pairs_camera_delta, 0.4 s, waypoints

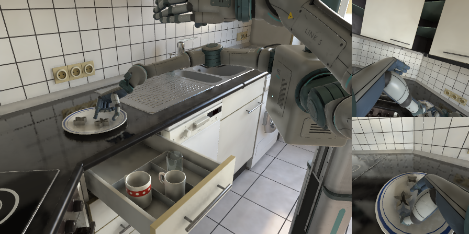R -280 -1 954, -10 97 -23, -99 -7 14, 36, tips 15 10 122, 15 86 123, 6 36 86, -8 32 78, -18 32 70. L 9 -236 557, -57 8 82, 82 14 56, 93, tips 15 10 122, 21 -103 119, 4 -105 123, -13 -106 119, -28 -102 98. Camera 599, 0 -90 -43

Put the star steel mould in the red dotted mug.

R: position x=+0 y=+11 z=-2 rotation rx=+0.0 ry=+0.1 rz=+0.1 grip=-1 thumb thumb_x=+0 thumb_y=+3 thumb_z=+0 index index_x=+0 index_y=-4 index_z=+0 middle middle_x=+0 middle_y=+0 middle_z=+0 ring ring_x=+0 ring_y=+0 ring_z=-1 little little_x=+0 little_y=+0 little_z=-1 | L: position x=+1 y=+0 z=+0
